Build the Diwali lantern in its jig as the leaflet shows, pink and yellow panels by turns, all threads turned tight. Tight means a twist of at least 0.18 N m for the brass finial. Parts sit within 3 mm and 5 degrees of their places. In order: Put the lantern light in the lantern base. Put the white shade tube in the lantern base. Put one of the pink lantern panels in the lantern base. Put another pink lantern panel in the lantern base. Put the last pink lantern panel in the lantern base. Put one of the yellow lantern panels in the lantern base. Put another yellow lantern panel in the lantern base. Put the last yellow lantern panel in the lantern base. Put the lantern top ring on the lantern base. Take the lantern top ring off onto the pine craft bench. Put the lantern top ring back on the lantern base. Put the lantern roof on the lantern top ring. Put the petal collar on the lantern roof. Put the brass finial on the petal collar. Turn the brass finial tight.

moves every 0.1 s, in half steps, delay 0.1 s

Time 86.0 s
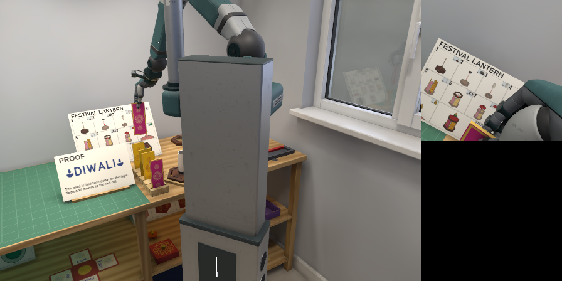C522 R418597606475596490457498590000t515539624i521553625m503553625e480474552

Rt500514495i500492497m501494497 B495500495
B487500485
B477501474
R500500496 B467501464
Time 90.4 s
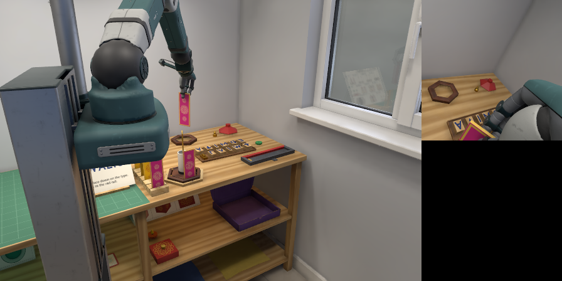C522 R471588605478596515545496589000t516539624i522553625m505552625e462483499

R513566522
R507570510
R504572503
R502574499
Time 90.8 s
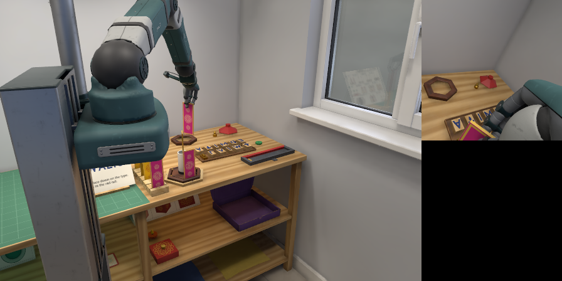C522 R474601609478596516546495589000t516539624i522553625m505552625e464496505

R501572497
R501572497
R502570499
R502574499
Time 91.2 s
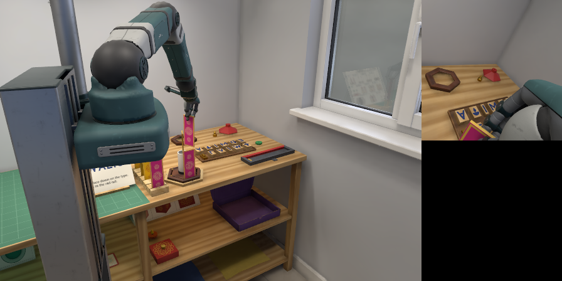C522 R474616609478596516546495589000t516539624i522553625m505552625e465506509

R500572500
R499572498
R499570498
R502564499
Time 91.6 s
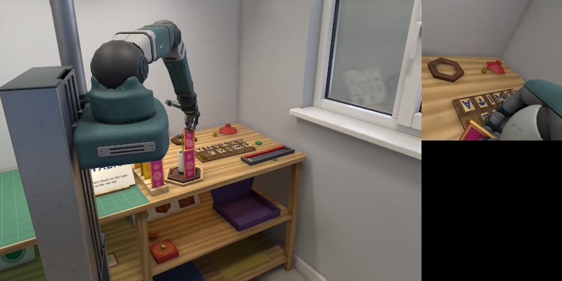C522 R474631609478596516546495589000t516539624i522553625m505552625e465519511

R502554499
R502532499
hold
R500500500
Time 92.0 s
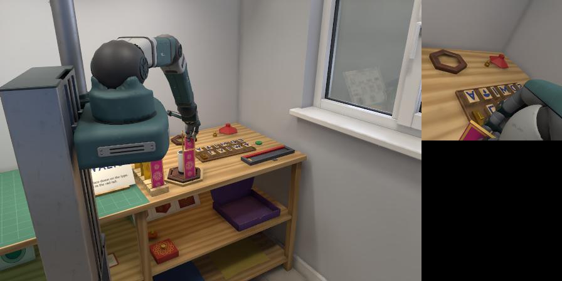C522 R474640609479596516546495589000t516539624i522553625m505552625e465529512

hold
hold
R500500500502500499500t502514495m500493496
R500500500502498499500
R497502499503498496500
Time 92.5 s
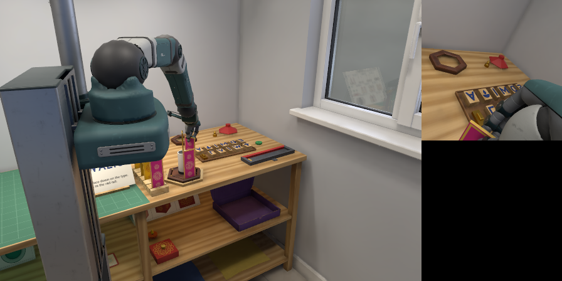C522 R474640609479596517546494589000t516539624i522553625m505552625e465529512

R498500501503496496500
hold
R500500500
hold
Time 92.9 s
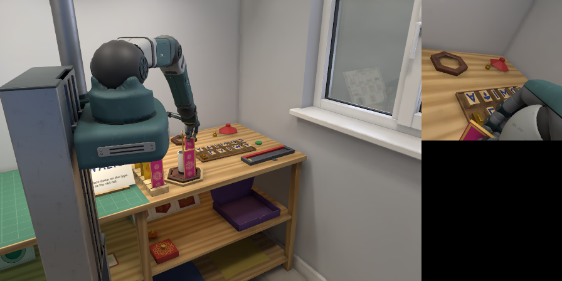C522 R474641609480596518544492590000t517539624i522553625m505552625e465530512

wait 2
R496498502499498498500
R492498502496494497500
R492502502
R496508502499498498500
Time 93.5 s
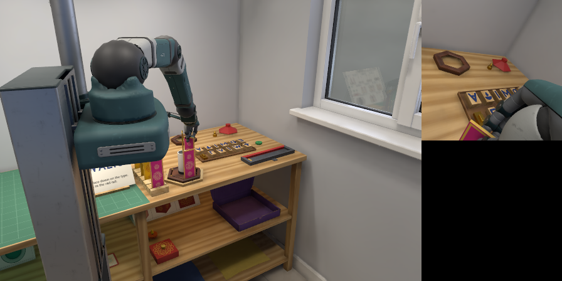C522 R473640610481597516542493591000t517539624i522553625m505552625e465530512

R500512500
R502512499
R502510499
R500510500
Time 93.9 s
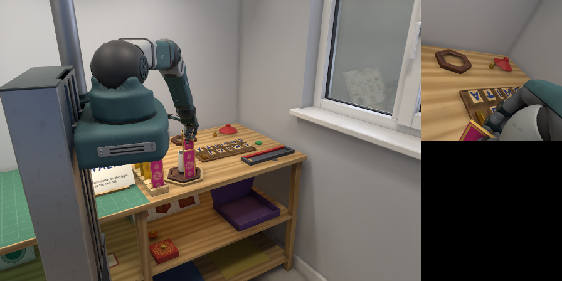C522 R473643610481597516541493591000t517539624i522553625m505552625e465532512

R499512498
R499512498
R500512500
R500510500
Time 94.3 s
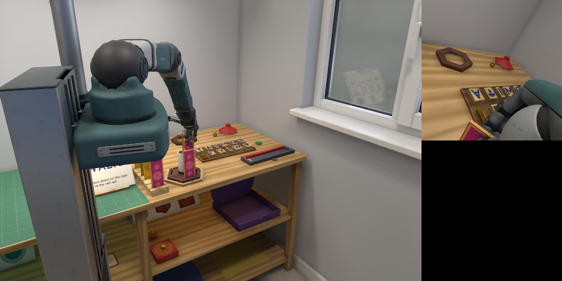C522 R472645610481597516541493591000t517539624i522553625m505552625e464535512

hold
R501504497
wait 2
R500504500t500512495i499493497m500495497
Rt500505498i499497499m500498499
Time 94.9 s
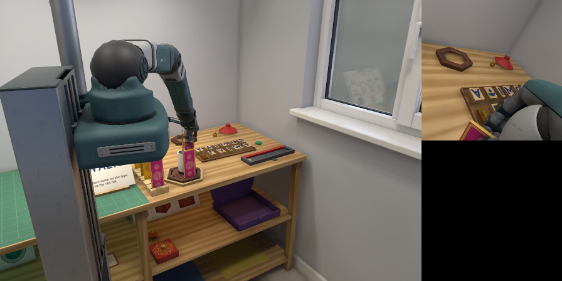C522 R473646610481597516541493591000t517539624i522553625m505552625e465536512

Rt500499500i500501500m500501500
Rt500497500i500503500m500503500
hold
hold
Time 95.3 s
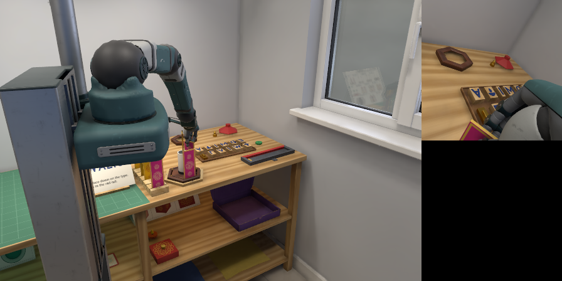C522 R473646610481597516541493591003t516537624i521555625m505554625e464536512

Rt500501500m500502500
Rt499500500i500501500m500502500
Rm499502501
Rm499502501
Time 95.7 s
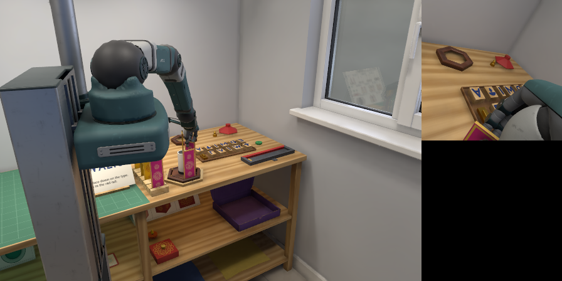C522 R473646610481597516541493591006t516536624i521557625m505557625e464536512

Ri500501501
hold
hold
Rt500494501i500506500m500506500
hold
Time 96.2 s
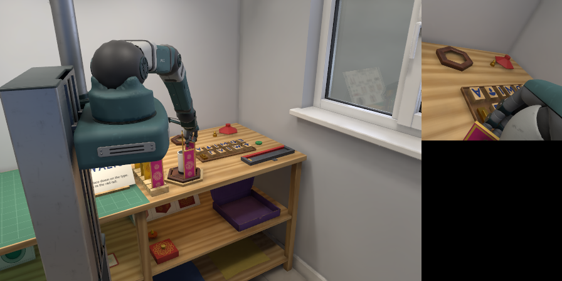C522 R473646610481597516541493591007t515536624i521558626m504558625e464536512

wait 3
R500500500
hold
hold
R500476500
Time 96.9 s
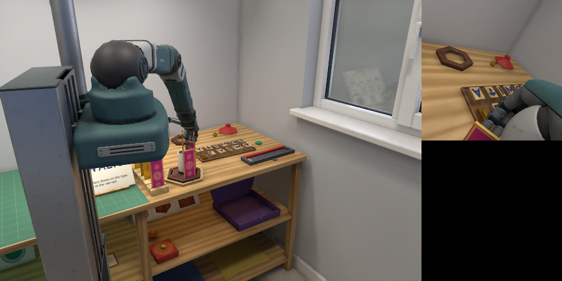C522 R473646610481597516541493591018t515530625i521564626m504564625e465537512

R500452500
R500422500
R499408498
R499394498
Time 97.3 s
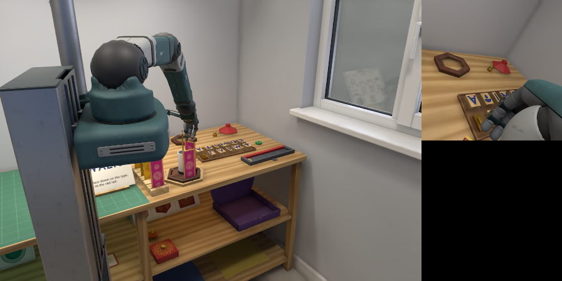C522 R473635610481597516541493591018t515530625i521564626m504564625e465528512

R497394495499498498500
R486406480496490493500
R471428463496482487500
R462464450496474482500
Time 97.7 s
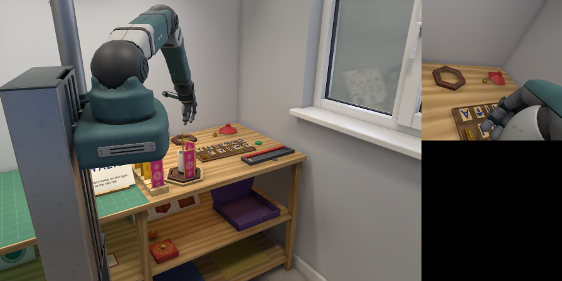C522 R471616607484598515537492593018t515530625i521564626m504564625e464508510

R456500444496470479500
R455524440496470479500
R456532439496470479500
R458532438496468479500
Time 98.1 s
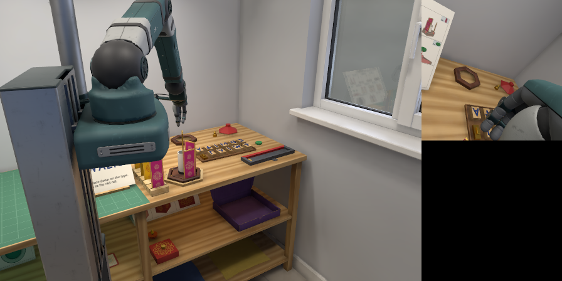C522 R463616596495599511517490598018t515530625i521564626m504564625e460498507

R460534437498468479500
R462534436498468479500
R464534435498470479500
R466532436496470479500
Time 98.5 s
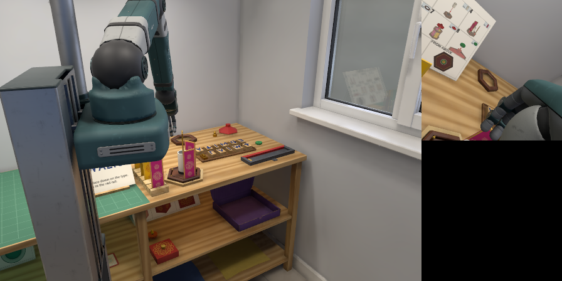C522 R456623583509599510493491599018t515530625i521564626m504564625e456496506

R465532435498470479500
R466532436499470480500
R468532435499470480500
R472532438499470480500
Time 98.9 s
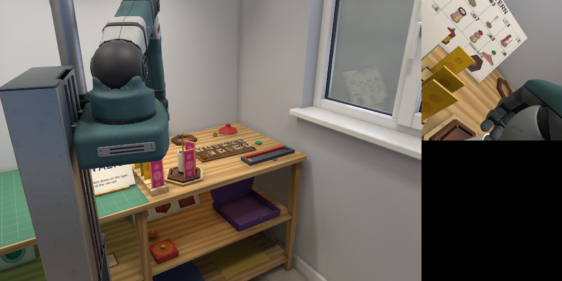C522 R449629570521597512471494595018t515530625i521564626m504564625e451496506

R476530443500472482500
R481524453499478485500
R488516466499484489500
R491508482
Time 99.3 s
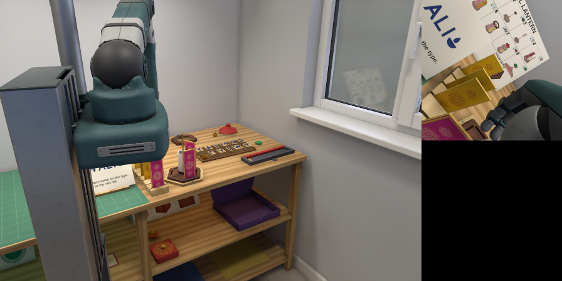C522 R445635559531594517452500588018t515530625i521564626m504564625e447498507

hold
R499500498500500500500
R500500500
R498502501
R490514507500496500500
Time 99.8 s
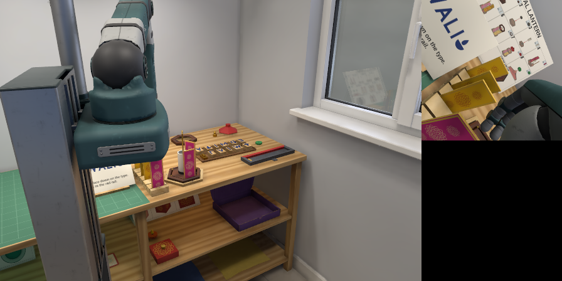C522 R444635558531594517451500587018t515530625i521564626m504564625e447498507

R481528512501494497500
R480538510502494499500
R486538507
R492536502500498500500
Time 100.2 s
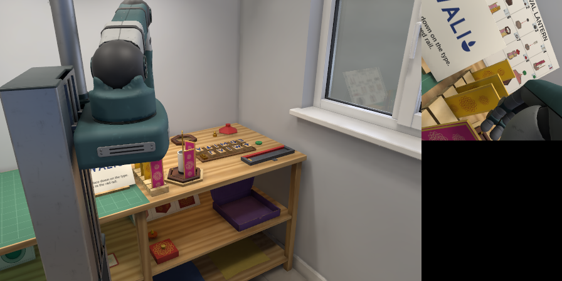C522 R441641560531593519449500586018t515530625i521564626m504564625e445503509

R496532500
R497520499
hold
hold
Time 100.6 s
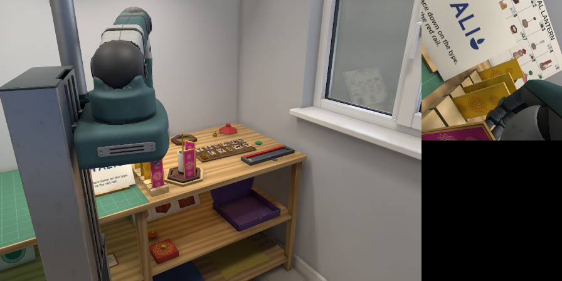C522 R441646561531593519448500585018t515530625i521564626m504564625e444509510

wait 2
Rt500507500i500494500m500495500
hold
Rt500507500i500493500m500495500
Rt500506500i500493500m500495500
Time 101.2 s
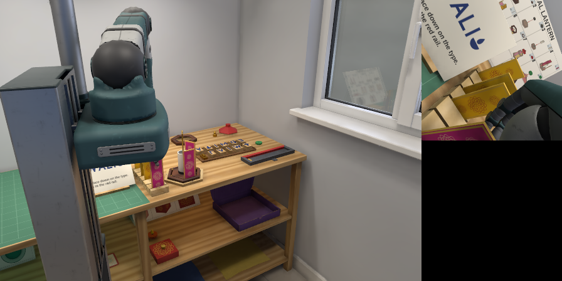C522 R440646561531593519448500585010t515535625i521560626m504560626e444509510

Rt500506500i500493500m500495500
Rt500505499i500494499m500494499
Rt500502499i499498499m500494500
Rt500508497i499494498m500499499
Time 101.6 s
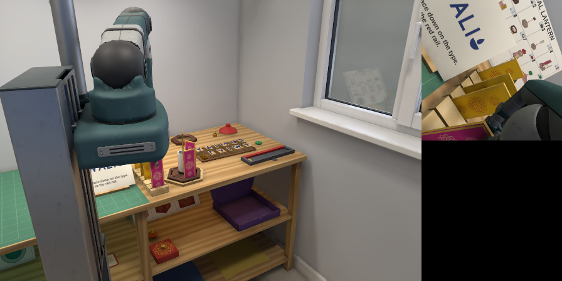C522 R440646561531593519448500585001t515539626i522554627m504555626e444509510

Rt501515495i499490497m500498498
Rt502520492i499487495m500497497
Rt502519493m501495497
hold
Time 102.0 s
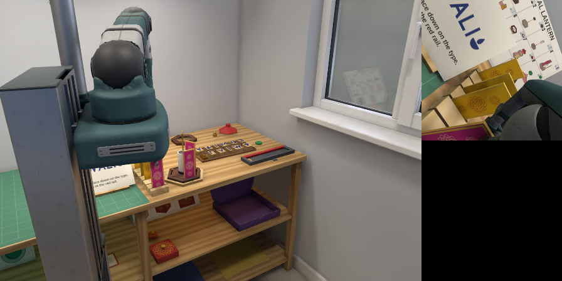C522 R440646561531593519448500585000t515540625i522553626m504555625e444509510

hold
R502478499m500495498
R502458495
R503452474
R506464448
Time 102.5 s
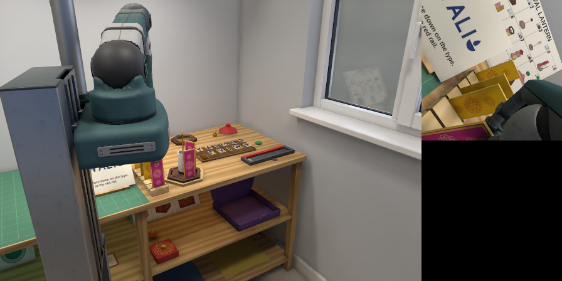C522 R441642561531593519448500585000t515540625i522553626m504555625e444506509

R509480420
R512494403
R514502397
R513502404
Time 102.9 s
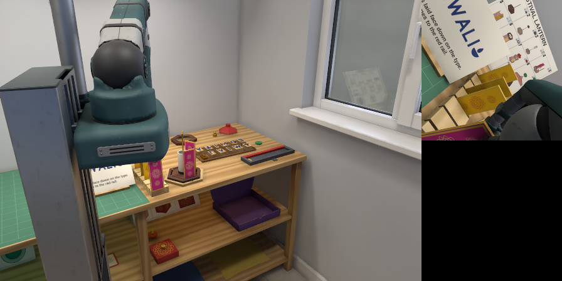C522 R442638543531593519448500585000t515540625i522553626m504555625e444499507

R511500423
R508500445
R505502469
hold
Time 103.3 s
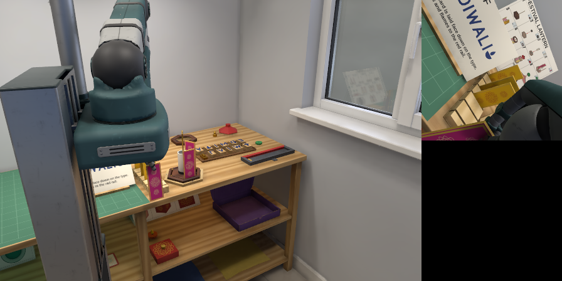C522 R444638529531593519448500585000t515540625i522553626m504555625e444500508

hold
hold
B500500496
B500500483
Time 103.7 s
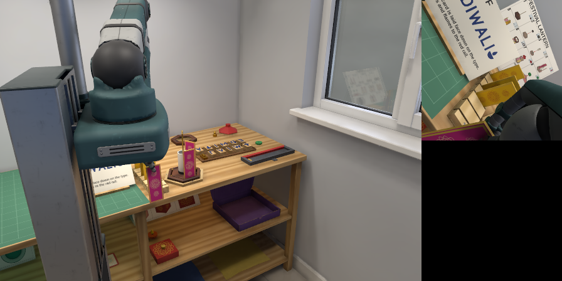C522 R444638528531593519448500585000t515540625i522553626m504555625e444500508

B500500464
R504498500 B500500447
B500500437
B500500433
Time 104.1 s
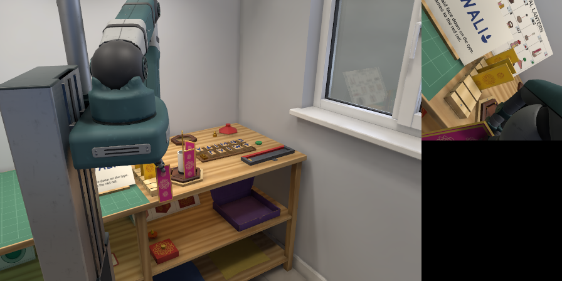C522 R455638527533593515458500591000t515540625i522553626m504555625e452500507

B500500435
B500500445
B500500460
B500500479
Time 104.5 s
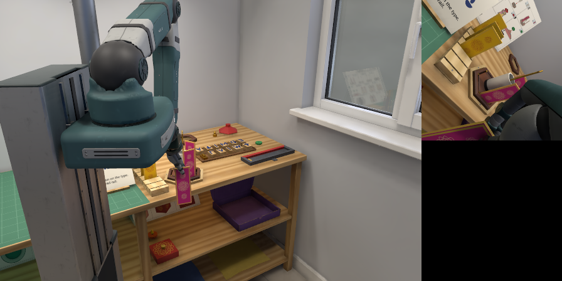C522 R474638522535593509475500597000t515540625i522553626m504555625e468499502

R497500499 B502500496
B507500508
R500500500 B514500515
B521500521
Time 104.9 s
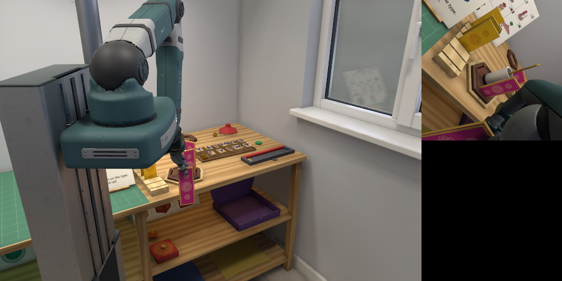C522 R475638522535593509475500597000t515540625i522553626m504555625e469500502

R503500501 B527501528
B534501535
R498500501 B540501540
B545502545
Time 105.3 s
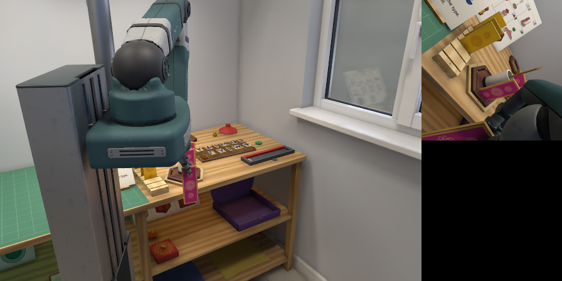C522 R478638525534593512467500594000t515540625i522553626m504555625e474500504

B550503552
B556503557
B561503559
R500500500 B565504564
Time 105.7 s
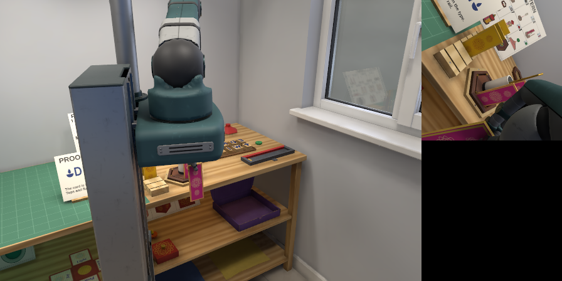C522 R484638530532593517453500588000t515540625i522553626m504555625e482500509

B569504570
B571505572
B574505574
B575506576
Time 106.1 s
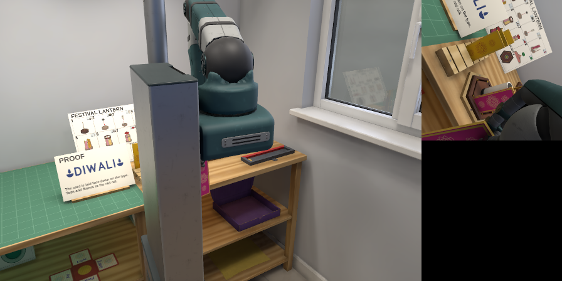C522 R490638538528593523436500577000t515540625i522553626m504555625e493500517

B577506577
B577506577
B579506576
B578506577
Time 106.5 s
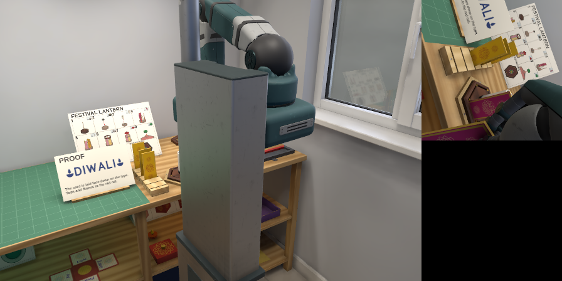C522 R495638550521593529419500559000t515540625i522553626m504555625e504500532

B576506576
B574505574
B573505571
Rt503518494m500494497 B570505569
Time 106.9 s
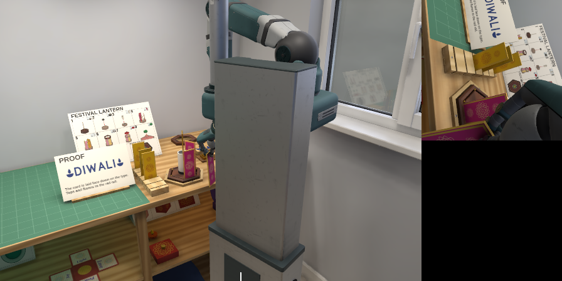C522 R497638560516593533409500542000t515540625i522553626m504555625e509500542

B566505567
B562504562
B558504557
R500500500 B553503552
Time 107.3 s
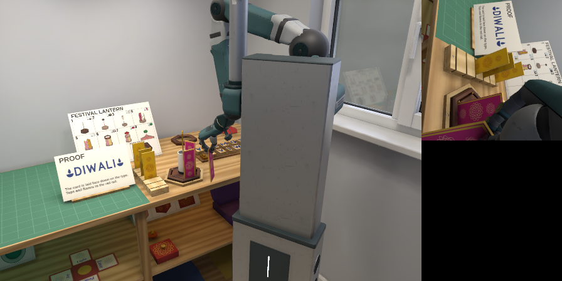C522 R497638570509593535403500524000t515540625i522553626m504555625e512500554

B548503547
B543502541
B536502535
B529502527
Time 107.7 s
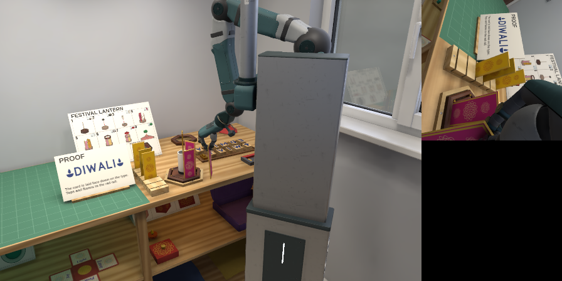C522 R496638578504593536400500510000t515540625i522553626m504555625e513500566

B523501521
B517501513
R501500502 B510501508
hold
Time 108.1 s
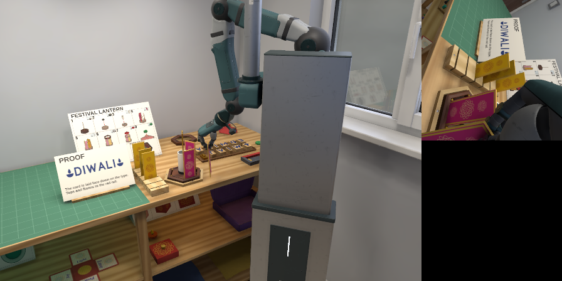C522 R496638581502593536400500505000t515540625i522553626m504555625e513500569

hold
hold
hold
hold
